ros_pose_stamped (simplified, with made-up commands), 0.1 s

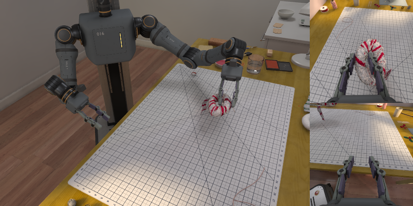R 598 -89 88, 51 67 -54, 80 -61 0, 44. L 673 402 139, 64 -38 -67, -51 -86 0, 35. Camera 1368 -20 730, -78 15 -61, 22 97 -4
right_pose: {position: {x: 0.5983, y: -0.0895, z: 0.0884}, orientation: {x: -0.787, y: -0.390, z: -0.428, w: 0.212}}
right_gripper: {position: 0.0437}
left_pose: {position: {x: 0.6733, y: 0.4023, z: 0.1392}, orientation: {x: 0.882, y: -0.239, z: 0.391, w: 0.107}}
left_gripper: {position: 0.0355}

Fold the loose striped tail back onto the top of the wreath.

right_pose: {position: {x: 0.5982, y: -0.0894, z: 0.0884}, orientation: {x: -0.787, y: -0.390, z: -0.429, w: 0.213}}
left_pose: {position: {x: 0.6919, y: 0.3303, z: 0.1421}, orientation: {x: 0.881, y: -0.239, z: 0.393, w: 0.109}}
left_gripper: {position: 0.0273}
